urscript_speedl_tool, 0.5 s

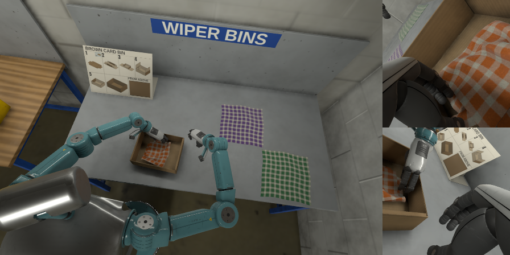R 65 1004 415, -7 99 8, -61 -11 79, 37, tips 15 21 124, 21 73 125, 4 73 125. L -142 1133 473, 4 100 8, -95 1 31, 34, tips 15 -22 124, 21 -71 125, 4 -71 126. Base. Camera 1978, 4 90 44, 100 -5 0

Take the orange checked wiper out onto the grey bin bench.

speedl(in_tool([0.000, 0.000, 0.000, 0.00, 0.00, 0.00]), a=5) # right
rq_move(157) # right
set_thumb([0.000, 0.000, 0.000]) # right
set_index([0.000, 0.000, 0.000]) # right
set_middle([0.000, 0.000, 0.000]) # right
speedl(in_tool([0.000, -0.001, 0.003, 0.00, 0.00, 0.00]), a=5) # left
rq_move(165) # left
set_thumb([0.000, 0.000, 0.000]) # left
set_index([0.000, 0.000, 0.000]) # left
set_middle([0.000, 0.000, 0.000]) # left
set_base([0.000, 0.000, 0.000])
